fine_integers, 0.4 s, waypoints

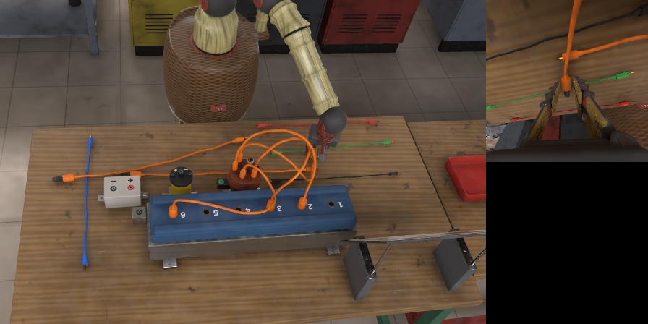R 517 280 866, -34 11 -93, -28 -96 -1, 30. Base. Camera 1589 -351 2262, -59 21 -78, 20 97 11
51718,27993,86640,-30008,4279,5524,2978,0,0,0

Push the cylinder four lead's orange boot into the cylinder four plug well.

51742,28053,84378,-30007,4279,5533,2999,-15,11,1
